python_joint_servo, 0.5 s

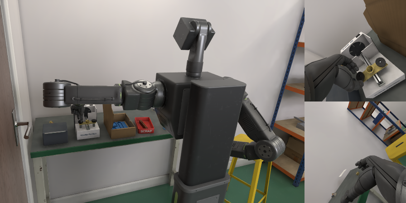R joints -56 15 -7 128 63 43 35, 288 -261 90, 96 28 6, 28 -96 4, 81, tips 13 -10 103, 18 89 104, 3 90 105, -11 90 102, -24 88 86. L joints 108 84 -125 112 59 -44 46, 481 399 114, -1 0 -100, -100 -5 2, 27, tips 13 -20 105, 20 -59 105, 5 -59 105, -9 -34 53, -18 -33 47. Torso joints 719. Base. Camera -691 529 653, 85 -40 -34, -40 -91 8
right.servo_j([-0.983, 0.270, -0.122, 2.230, 1.105, 0.754, 0.609])
right.gripper.move(0.081)
right.move_thumb(0.013, -0.010, 0.103)
right.move_index(0.018, 0.089, 0.104)
right.move_middle(0.003, 0.090, 0.105)
right.move_ring(-0.011, 0.090, 0.102)
right.move_little(-0.024, 0.088, 0.086)
left.servo_j([1.877, 1.467, -2.183, 1.959, 1.025, -0.770, 0.801])
left.gripper.move(0.027)
left.move_thumb(0.013, -0.020, 0.105)
left.move_index(0.020, -0.059, 0.105)
left.move_middle(0.005, -0.059, 0.105)
left.move_ring(-0.009, -0.034, 0.053)
left.move_little(-0.018, -0.033, 0.047)
torso.move(0.719)
base.move(0.000, 0.000, 0.000)

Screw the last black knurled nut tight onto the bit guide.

right.servo_j([-0.982, 0.270, -0.122, 2.228, 1.105, 0.754, 0.611])
left.servo_j([1.863, 1.175, -2.221, 1.967, 0.889, -1.370, 1.989])
left.move_thumb(0.013, -0.019, 0.105)
left.move_ring(-0.008, -0.034, 0.056)
left.move_little(-0.018, -0.033, 0.049)
